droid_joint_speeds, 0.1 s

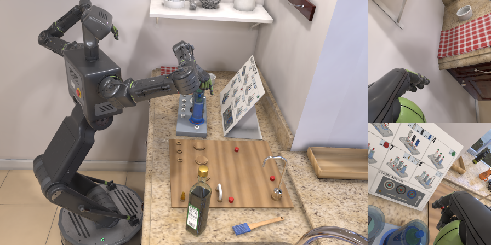R joints 126 48 -108 117 82 -104 112, 446 -258 204, 0 0 -100, 62 -79 0, 71, tips 16 -12 123, 15 106 124, 6 44 78, -10 40 66, -22 39 59. L joints 112 107 -62 131 103 -97 26, 260 404 250, 0 -1 -100, -100 0 0, 96, tips 15 12 123, 21 -106 124, 4 -106 125, -13 -107 122, -28 -104 102. Torso joints 422. Base. Camera -466 -1403 1022, 48 67 -57, 83 -55 7

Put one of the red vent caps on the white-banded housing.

[0.00, 0.00, 0.00, 0.00, 0.00, 0.00, 0.00, 0.25, 0.000, 0.000, 0.000, 0.000, 0.000, 0.000, 0.000, 0.000, 0.000, 0.000, 0.000, 0.000, 0.000, 0.000, 0.000, 0.00, 0.00, 0.00, 0.00, 0.00, 0.00, 0.00, 0.00, 0.000, 0.000, 0.000, 0.000, 0.000, 0.000, 0.000, 0.000, 0.000, 0.000, 0.000, 0.000, 0.000, 0.000, 0.000, 0.000, 0.000, 0.000, 0.00]
